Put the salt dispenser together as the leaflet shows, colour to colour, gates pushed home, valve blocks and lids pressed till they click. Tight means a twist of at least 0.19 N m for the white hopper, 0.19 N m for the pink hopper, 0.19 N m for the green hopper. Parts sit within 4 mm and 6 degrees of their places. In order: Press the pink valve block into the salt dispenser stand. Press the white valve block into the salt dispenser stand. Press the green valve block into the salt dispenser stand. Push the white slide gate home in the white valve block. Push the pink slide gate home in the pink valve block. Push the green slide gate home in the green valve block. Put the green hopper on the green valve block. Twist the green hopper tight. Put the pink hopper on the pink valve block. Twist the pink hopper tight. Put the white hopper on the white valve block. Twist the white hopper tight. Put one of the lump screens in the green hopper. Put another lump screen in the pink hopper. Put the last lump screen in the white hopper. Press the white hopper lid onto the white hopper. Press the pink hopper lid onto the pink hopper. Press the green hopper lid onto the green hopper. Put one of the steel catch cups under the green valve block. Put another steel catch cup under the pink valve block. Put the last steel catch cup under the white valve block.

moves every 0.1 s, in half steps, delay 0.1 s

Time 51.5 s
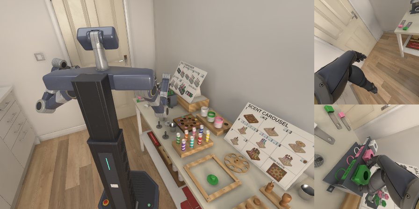C531 R519659585539590518459499591064t515507624i524586625m507586625r490541564l478540558e502657492 L340618534500600500493500400096t515512623i521394624m504394625r487393622l472396602e308628472

R480462486497494503500r500500502
R459470475491486506500l500500501
R438494464488478511500r500499501
R421520453485472514500r500499501
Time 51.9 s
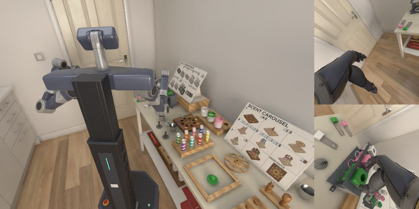C531 R510654580534593517451502587064t515507624i524586625m507586625r490541565l478539559e502656493 L340618534500600500493500400096t515512623i521394624m504394625r487393622l472396602e308628472

R415536448483472514500
R416542450481472515500
R416544452481470515500
R416542452483470516500
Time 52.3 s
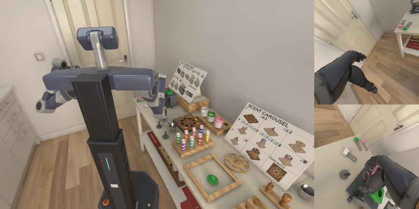C531 R491663569521597510432507573064t515507624i524586625m507586625r490540566l478539559e497660489 L340618534500600500493500400096t515512623i521394624m504394625r487393622l472396602e308628472

R416542450483472516500
R414544451481472515500
R416544450481472515500
R416542452483472514500
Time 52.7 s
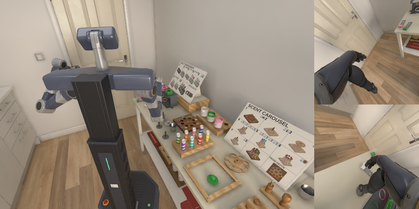C531 R471673557508600500417507555064t515507624i524586625m507586625r490540566l478539559e492663484 L340618534500600500493500400096t515512623i521394624m504394625r487393622l472396602e308628472

R416542452483472514500
R416544452483472514500
R419544454483472514500
R422540457485474514500
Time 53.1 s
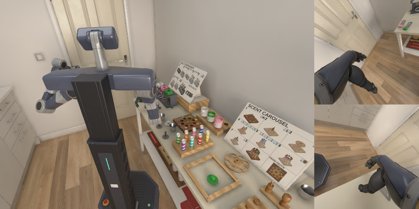C531 R452683547499599487406504535064t515507624i524586625m507586625r490540566l478539559e488665480 L340618534500600500493500400096t515512623i521394624m504394625r487393622l472396602e308628472

R440530465488480511500
R461520476492486508500
R481510488
hold
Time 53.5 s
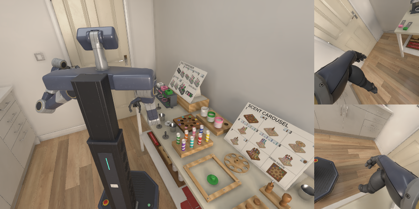C531 R442688541496598480403501524064t515507624i524586625m507586625r490540566l478539559e487665479 L340618534500600500493500400096t515512623i521394624m504394625r487393622l472396602e308628472

hold
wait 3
R503500497
hold
hold
